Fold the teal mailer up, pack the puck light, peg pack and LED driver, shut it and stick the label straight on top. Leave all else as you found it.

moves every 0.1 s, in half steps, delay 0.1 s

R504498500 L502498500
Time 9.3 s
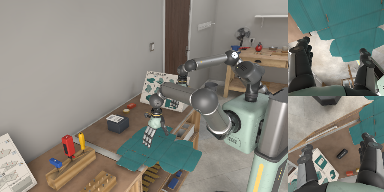C524 R561660580500600501420500439126t500425645i523574647m500574647r477574647e639585581 L512673490500600501580500560126t500576645i523426647m500426647r477426647e556588429

Lt500502499i500498499m500498499r500498499
Lt500510494i500490495m500490495r500490495
L504498500t500519487i500480489m500480489r500480489
Lt500524482i500475484m500475484r500475484
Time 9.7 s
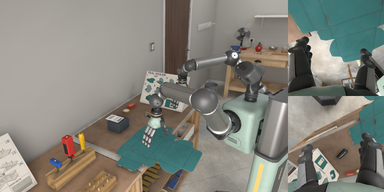C524 R561660580500600501420500439126t500425645i523574647m500574647r477574647e639585581 L511673491500600501580500560126t500583641i523417643m500417643r477417643e556588429

Lt500520484i500480486m500480486r500480486
hold
hold
hold
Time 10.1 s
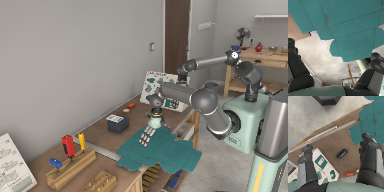C524 R561660580500600501420500439126t500425645i523574647m500574647r477574647e639585581 L512673491500600501580500560126t500601627i523399630m500399630r477399630e556588429

hold
Rt500498499i500503499m500503499r500503499
Rt500490494i500510495m500510495r500510495
Rt500481487i500520489m500520489r500520489
Rt500476482i500524484m500524484r500524484
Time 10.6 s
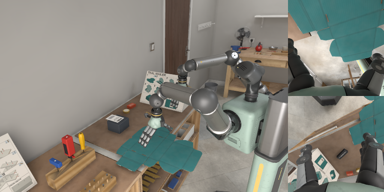C524 R561660580500600501420500439126t500421643i523579644m500579644r477579644e639585581 L512673491500600501580500560126t500602625i523398629m500398629r477398629e556588429

Rt500480484i500520486m500520486r500520486
hold
hold
hold
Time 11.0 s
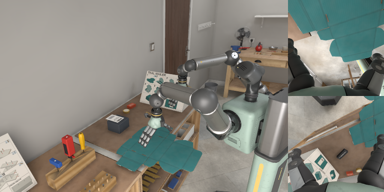C524 R561660580500600501420500439126t500400627i523601630m500601630r477601630e639585581 L512673491500600501580500560126t500602625i523398629m500398629r477398629e556588429

R502500500t500499500 Lt500499501
R502504500t500504503i500496502m500496502r500496502 L502504500t500496504i500504503m500504503r500504503
R504508500t500508507i500492505m500492505r500492505 L502508500t500495505i500506504m500506504r500506504
R504506498t500511510i500489507m500489507r500489507 L504506500t500495505i500505503m500505503r500505503
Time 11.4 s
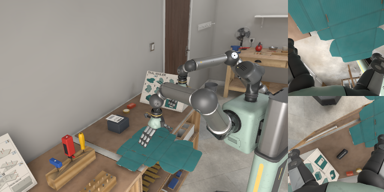C524 R561661581500600501420500439126t500400627i523600630m500600630r477600630e639585581 L511674490500600501580500560126t500601627i523399630m500399630r477399630e555588429

Rt500511509i500489507m500489507r500489507 Lt500494505i500504502m500504502r500504502
Rt500512509i500489508m500489508r500489508 Lt500493505i500504502m500504502r500504502
Rt500512508i500490506m500490506r500490506 Lt500493505i500505502m500505502r500505502
Rt500512508i500490506m500490506r500490506 Li500505503m500505503r500505503
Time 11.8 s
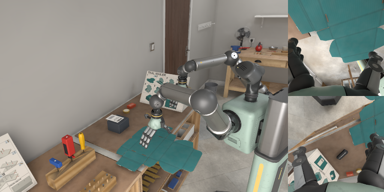C524 R561662580500600501420500439126t500411637i523587639m500587639r477587639e639585582 L512675490500600501580500560126t500594632i523406634m500406634r477406634e555589428

Rt500512507i500489506m500489506r500489506 Lt500496503i500505503m500505503r500505503
Rt500512505i500489505m500489505r500489505 L504496500t500496503i500505504m500505504r500505504
R506498500t500511503i500490504m500490504r500490504 Li500505504m500505504r500505504
Ri500491502m500491502r500491502 Lt500497502i500504503m500504503r500504503
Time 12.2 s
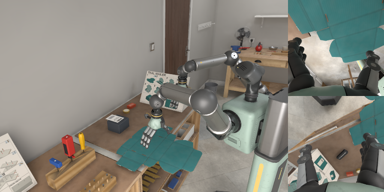C524 R561662580500600501420500439126t500425644i523575645m500575645r477575645e639585582 L512674491500600501580500560126t500590636i523411637m500411637r477411637e555589428

Rt500503500i500491501m500491501r500491501 Lt500497503i500505504m500505504r500505504
Ri500490500m500490500r500490500 Lt500497503i500505504m500505504r500505504
Rt500502500i500489500m500489500r500489500 Lt500496503i500505503m500505503r500505503
Rt500506500i500489500m500489500r500489500 Lt500493504i500507504m500507504r500507504
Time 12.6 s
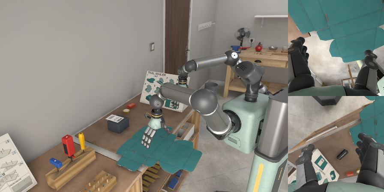C524 R561661580500600501420500439115t500430645i523563647m500563647r477563647e639585582 L512674491500600501580500560126t500587638i523417642m500417641r477417641e555589428

Rt500509500i500489500m500489500r500489500 Lt500492505i500507504m500507504r500507504
Rt500511500i500489500m500489500r500489500 L504496500t500494503
R504494500t500510500i500489500m500489500r500489500 L504492500t500495503i500506503m500506503r500506503
R504486500t500510500i500488500m500488500r500488500e498488498 L502486500t500495502i500506501m500506501r500506501e498488500
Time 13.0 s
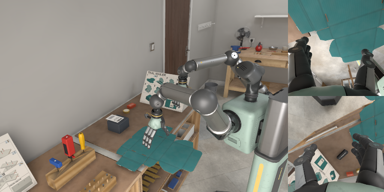C524 R561661580500600501420500439093t500439645i523550647m500550647r477550647e639585582 L512674491500600501580499560126t500580643i523423645m500423645r477423645e555589428

R502476500t500509500i500488500m500488500r500488500e496478500 L502478498t500497502i500506501m500506501r500506501e496478500
R502470500t500510500i500488500m500488500r500488500e496472500 L504470498t500497501i500505500m500505500r500505500e496470500
R504464500t500511500i500488500m500488500r500488500e496466500 L504464500t500497501i500505500m500505500r500505500e496464502
R504456500t500511499i500488500m500488500r500488500e498460498 L502456500t500496501i500505500m500505500r500505500e498458502
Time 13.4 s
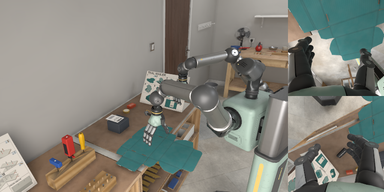C524 R561656580500600501420500439069t500449646i523536647m500536647r477536647e639581582 L512669490500600501580499560126t500576645i523431647m500431647r477431647e555584428

R504452500t500511500i500488500m500488500r500488500e498458494 L502450500t500496500i500505500m500505500r500505500e500456504
R504448500t500510500i500495500m500495500r500495500e497458490 L504446500t500495500i500505500m500505500r500505500e502456504
R502452500t500510500i500495500m500495500r500495500e498460494 L504452500t500496500i500504500m500504500r500504500e500458502
R502458500t500511500i500497500m500497500r500497500e496460498 L502458500t500495500i500504500m500504500r500504500e496460502
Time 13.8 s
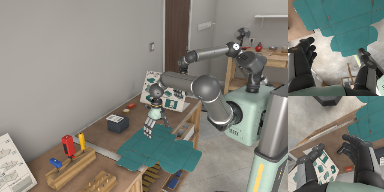C524 R561645580500600501420500439047t500460645i523525647m500525647r477525647e639571581 L512658490500600501580500560116t500571645i523437647m500437647r477437647e556575429

R502458500t500512500e496460498 L502456500t500495500i500504500m500504500r500504500e496458502
R504456500i500499500m500499500r500499500e498460498 L502456500t500495500i500504500m500504500r500504500e498458502
R504458500t500505498i500496499m500496499r500496499e498462500 L504460500t500495500i500504500m500504500r500504500e498460502
R504458500t500512496i500493498m500493498r500493498e498462498 L504458500t500495500i500504500m500504500r500504500e498460502
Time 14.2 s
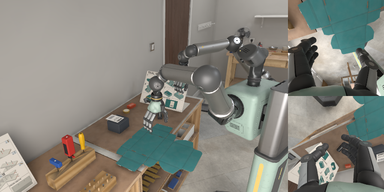C524 R561636580500600501420500439033t500471645i523522647m500522647r477522647e639562581 L512649491500600501580499560106t500565645i523442647m500442647r477442647e556565429

R504458500t500518494i500490497m500490497r500490497e496462498 L504458500t500495500i500504500m500504500r500504500e498460502
R504460500t500500501i500502501m500502501r500502501e496462498 L504460500t500496500i500505500m500505500r500505500e496462500
R502460500t500497502i500504501m500504501r500504501e496462498 L502458498t500496500i500505500m500505500r500505500e496462500
R502458500i500507502m500507502r500507502e496460498 L502456500t500496500i500505500m500505500r500505500e496458502
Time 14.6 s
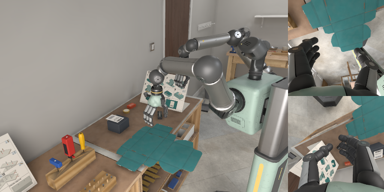C524 R561627580500600501420500439018t500481643i523517646m500517646r477517646e639553581 L512640490500600501580500560096t500560646i523447647m500447647r477447647e556557429

R504456500e498458498 L504454500t500496499i500505500m500505500r500505500e498456502
R506458500e498460498 L504458500t500495499i500505500m500505500r500505500e498460502
R504458500e496462498 L504460500t500495500i500505500m500505500r500505500e496460502
R502458500e496460498 L504458500t500495500i500505500m500505500r500505500e496458502
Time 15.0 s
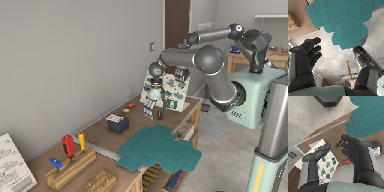C524 R561618580500600501420500439027t500477644i523522647m500522647r477522647e639544581 L512631491500600501580500560085t500555645i523452647m500452647r477452647e556548429

R502458498e496460498 L502456500t500495500i500505500m500505500r500505500e498458502
R504454498e498458496 L502452500t500495500i500505500m500505500r500505500e498458502
R504458500e498460498 L504458498t500495500i500505500m500505500r500505500e496460502
R504458500e496462500 L504458500t500495500i500505500m500505500r500505500e496460502
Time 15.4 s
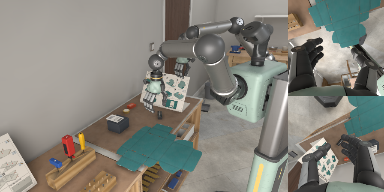C524 R561609580500600501420500439028t500477645i523522647m500522647r477522647e639535581 L512621491500600501580500560075t500551645i523458647m500458647r477458647e556538429

R504458500e496462500 L504458500t500495500i500505500m500505500r500505500e496460502
R504458500e498460496 L504456500t500495500i500505500m500505500r500505500e498460502
R504458500e498460496 L504458500t500496500i500505500m500505500r500505500e498460502
R504458500e496462498 L504458500t500495500i500505500m500505500r500505500e498460502
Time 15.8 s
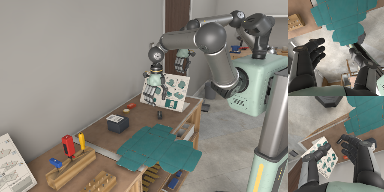C524 R561600580500600501420500439028t500477645i523522647m500522647r477522647e639526581 L512613491500600501580500560064t500545645i523463647m500463647r477463647e556529429

R504460500e496462500 L504460498t500495500i500505500m500505500r500505500e496460502
R504456500e496460498 L502456500t500495500i500505500m500505500r500505500e496458502
R504458500e496460498 L502456500t500495500i500505500m500505500r500505500e496458502
R504460500e496460498 L504458500t500495500i500505500m500505500r500505500e496458502
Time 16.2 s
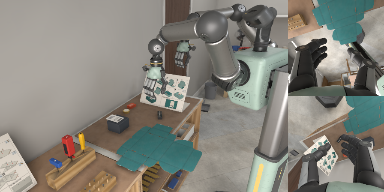C524 R561591580500600501420500439028t500477645i523522647m500522647r477522647e639517581 L512604490500600501580499560054t500541645i523469647m500469647r477469647e556520429

R504466500e496464502 L504464500t500495500i500505500m500505500r500505500e494462500
R504470498e496468504 L504470500t500495500i500505500m500505500r500505500e492468501
R504478498e496478502 L504480500t500495500i500505500m500505500r500505500e494478500
R504488500e496490498 L504488500t500495500i500505500m500505500r500505500e496488502
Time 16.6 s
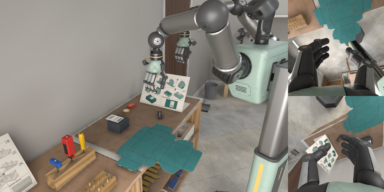C524 R561584580500600501420500440028t500477645i523522647m500522647r477522647e639508582 L512597490500600501580500560044t500536645i523474647m500474647r477474647e555512428

Lt500495500i500505500m500505500r500505500
Lt500495500i500505500m500505500r500505500
Lt500495500i500505500m500505500r500505500
Lt500495500i500505500m500505500r500505500
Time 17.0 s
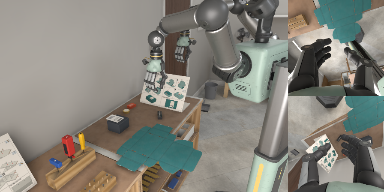C524 R561583581500600501420500439028t500477645i523522647m500522647r477522647e639507582 L512596490500600501580500560033t500531645i523480647m500480647r477480647e555510428

L504496500t500494500i500505500m500505500r500505500
Lt500494500i500505500m500505500r500505500
Lt500494500i500505500m500505500r500505500
Lt500494500i500505500m500505500r500505500
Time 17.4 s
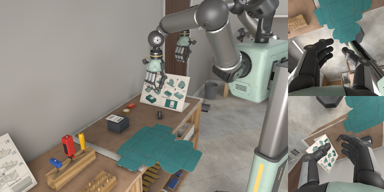C524 R561583580500600501420500439028t500477645i523522647m500522647r477522647e639507582 L512596490500600501580500560021t500525645i523486647m500486647r477486647e555510428

Lt500494500i500505500m500505500r500505500
Lt500494500i500506500m500506500r500506500
Lt500494500i500506500m500506500r500506500
Lt500494500i500505500m500505500r500505500
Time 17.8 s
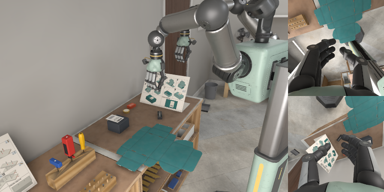C524 R561583580500600501420500439028t500477645i523522647m500522647r477522647e639507582 L512596490500600501580500560009t500518645i523491647m500491647r477491647e555510428

Lt500494500
Lt500494500 B500502502
Lt500494500 B502510511
Lt500494500 B504521523
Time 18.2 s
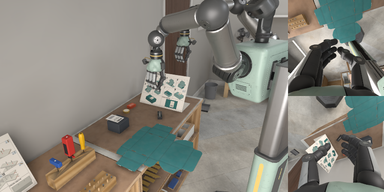C524 R561583580499600501421500439028t500477645i523522647m500522647r477522647e639507582 L512596490500600501580500561000t500512645i523495647m500495647r477495647e555510428

Lt500496500i500501500r500501500 B505532535
Lt500492496i500504498m500505498r500504498 B505542545
Lt500496498i500502499m500504499r500502499 B506549552
Lt500497498 B507553557
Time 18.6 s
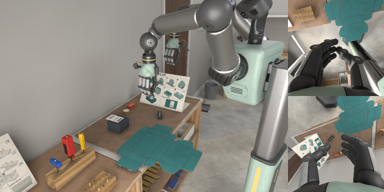C524 R539583562499600500428500430028t500477645i523522647m500522647r477522647e619507574 L500596466500600500572500569000t500508645i523497646m500494647r477497646e551510413

Lm500504498 B507552556
Lm500504498 B506549553
B505541546
B504534538
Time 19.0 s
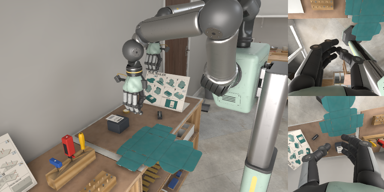C524 R508583525500600501442501418028t500477645i523522647m500522647r477522647e583507552 L487596425500600501558499581000t500509645i523498646m500494647r477498646e549510379

B503524527
B502512513
hold
hold
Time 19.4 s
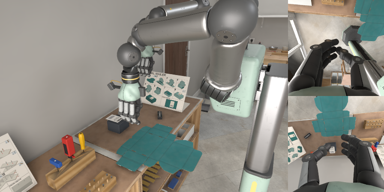C524 R501583514500600501446501416028t500477645i523522647m500522647r477522647e574507545 L486596413500600501554499584000t500509645i523498646m500494647r477498646e549510371

hold
Lm500503499
hold
hold
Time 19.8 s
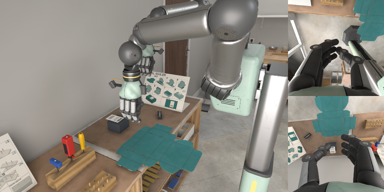C524 R502583517499600500446500416028t500477645i523522647m500522647r477522647e574507545 L487596415500600500554500584000t500509645i523498646m500494647r477498646e549510371

hold
hold
Lt500498499
hold
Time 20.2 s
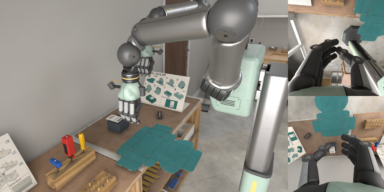C524 R501583516499600501446500416028t500477645i523522647m500522647r477522647e574507544 L486596414500600501554499584000t500508645i523498646m500494647r477498646e549510371

E490503
E466509
E433518
E401527
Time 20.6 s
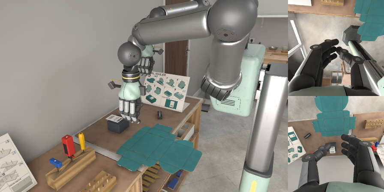C524 R501583516499600501446500416028t500477645i523522647m500522647r477522647e574507544 L486596414500600501554500584000t500509645i523498646m500494647r477498646e549510371

E380533
E373534
L504498502 E384531
E408525
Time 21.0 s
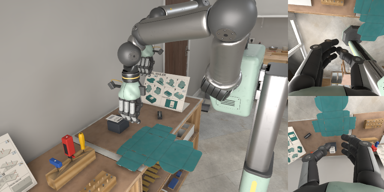C524 R501583516499600500446500416028t500477645i523522647m500522647r477522647e574507545 L486596414500600501554500584000t500509645i523498646m500494647r477498646e549510371

E444515
hold
hold
Lt500497499
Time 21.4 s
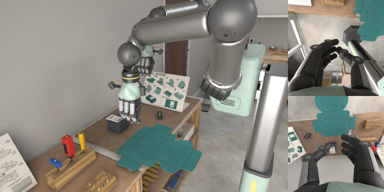C524 R501583516499600501446500416028t500477645i523522647m500522647r477522647e574507544 L486596414500600501554499584000t500509645i523498646m500494647r477498646e549510371

hold
hold
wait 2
L503498501500498500500
L503500501503496501500
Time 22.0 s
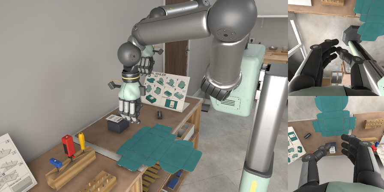C524 R501583516499600501446500416028t500477645i523522647m500522647r477522647e574507544 L486596414500600501554500584000t500509645i523498646m500494647r477498646e549510371

L502502499504492500500
L500504500504486500500
L499508498506480498500
L497510499509476499500
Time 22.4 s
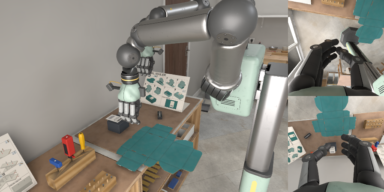C524 R501583516499600501446500416028t500477645i523522647m500522647r477522647e574507544 L486597414500600504547496588000t500509645i523498646m500494647r477498646e548512369

L496512500511472498500
L496516500512466497500
L495520503513462494500
L493522504515460493500
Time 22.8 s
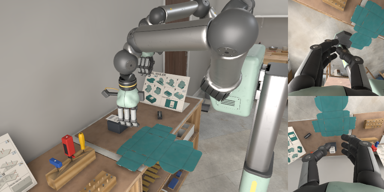C524 R501583516499600500446500416028t500477645i523522647m500522647r477522647e574507544 L484601414501599513524487596000t500509645i523498646m500494647r477498646e548518365

L492524505513456491500
L491528508514452489500
L491530513517450486500
L491532515518448484500
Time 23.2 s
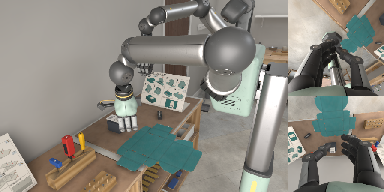C524 R501583516499600500446500416028t500477645i523522647m500522647r477522647e574507545 L481607416503597525489476596000t500509645i523498646m500494647r477498646e545526359

L489536519518446479500
L489538524515444476500e474560478
L489540531516442473500e472564482
L489542535515444471500e469562489
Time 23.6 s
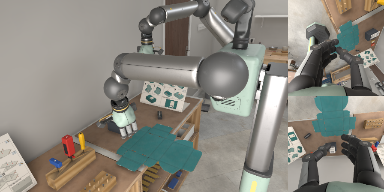C524 R501583516499600501446500416028t500477645i523522647m500522647r477522647e574507545 L478615421505592539446469579000t500509645i523498646m500494647r477498646e541538355

L490544540515444467500e465562494
L491544549512444464500e462564496
L491542553510444460500e457564504
L493542556508446457500e454562510
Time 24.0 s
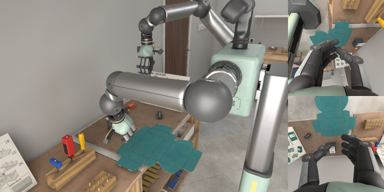C524 R501583516499600501446500416028t500477645i523522647m500522647r477522647e574507545 L475625430509585552413482545000t500509645i523498646m500494647r477498646e534551353

L494542561505448456500e454558513
L495542567504448455500e454554520
L496538569500450452500e448550523
L499536569497454454500t500498499e448546531
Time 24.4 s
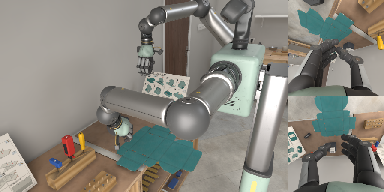C524 R501583516499600501446500416028t500477645i523522647m500522647r477522647e574507545 L473635444516578560401514507000t500509645i523498646m500494647r477498646e524564355

L501534573494456454500
L504532573491458453500
L503530572488460455500e449528542
L505526571488460458500e451520543
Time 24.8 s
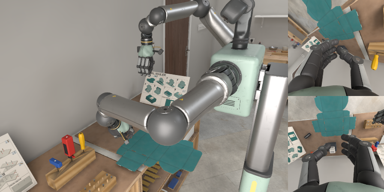C524 R501583516499600501446500416028t500477645i523522647m500522647r477522647e574507545 L473643460524574563416548475000t500509645i523498646m500494647r477498646e513573363

L505522571484462460500e450518548
L508524564482464461500e453512549
L505520561480464465500e456506550
L508518557478466466500e460502552
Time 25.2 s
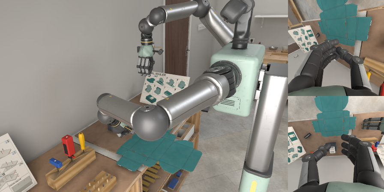C524 R501583516499600501446500416028t500477645i523522647m500522647r477522647e574507545 L474648475529574561445565448000t500509645i523498646m500494647r477498646e503577373

L506516551479468471500e463498550
L504514547478468473500e467492549
L502512544477468475500e467490552
L501510539477470479500e470486550
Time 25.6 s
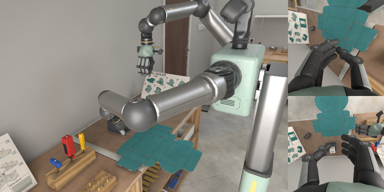C524 R501583516499600501446500416028t500477645i523522647m500522647r477522647e574507545 L474652486532576556475564427000t500509645i523498646m500494647r477498646e495576384

L499510536478470483500e475486547
L499508532479472485500t500497499e477486546
L500508526480474487500e482488542
L498506523484476489500e483484537
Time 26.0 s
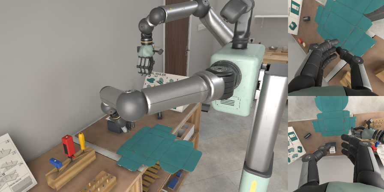C524 R501583516499600501446500416028t500477645i523522647m500522647r477522647e574507545 L473655493531581550500552415000t500509645i523498646m500494647r477498646e489573394

L497504518485478491500e483484532
L495502515486480493500e488482534
L496502512488482496500e490486525
L496500512489484498500e493488526
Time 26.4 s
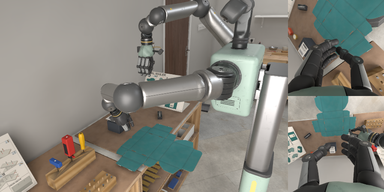C524 R501583516499600501446500416028t500477645i523522647m500522647r477522647e574507545 L472656497529584545518542411000t500508645i523498646m500494647r477498646e486569401

L498500508492488498500e494490520
L499500506493490497500
L500498504496494498500
L501498502497496499500
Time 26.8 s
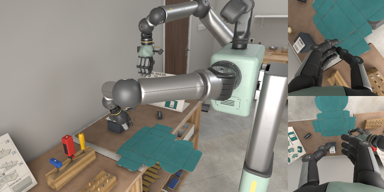C524 R501583516499600501446500416028t500477645i523522647m500522647r477522647e574507544 L471657499527586543527536411000t500508645i523498646m500494647r477498646e485567404

L503498501
hold
hold
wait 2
R504504502497496499500
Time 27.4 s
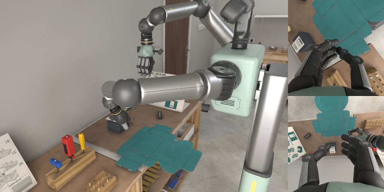C524 R501583516499600501446500416028t500477645i523522647m500522647r477522647e574507544 L471657499527587542528535411000t500508645i523498646m500494647r477498646e485567405

R504510502497490499500
R505514504494486499500
R503518505492482498500
R503522505489476498500e485522529
